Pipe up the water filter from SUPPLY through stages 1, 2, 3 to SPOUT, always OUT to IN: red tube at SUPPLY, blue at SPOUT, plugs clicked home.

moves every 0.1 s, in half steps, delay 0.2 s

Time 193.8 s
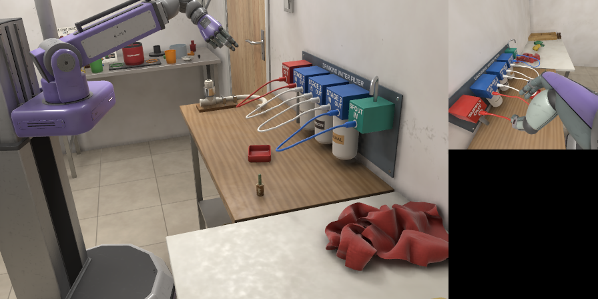C524 R501567632564574519518510402045t515517622i524578623m506578623r491531578l481532570e441536636

hold
hold
hold
hold
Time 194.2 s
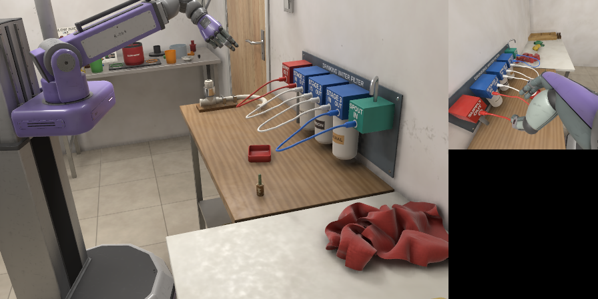C524 R501567632564574519518510402045t515517622i524578623m506578623r491531578l481532570e441536636

hold
hold
hold
hold
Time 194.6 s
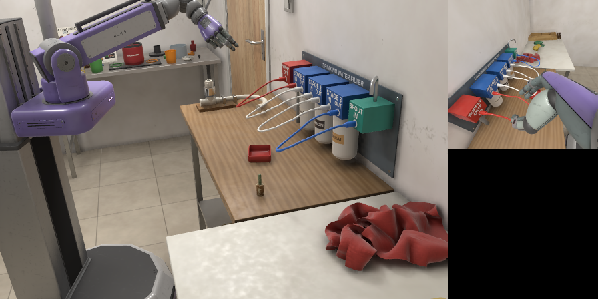C524 R501567632564574519518510402045t515517622i524578623m506578623r491531578l481532570e441536636

done
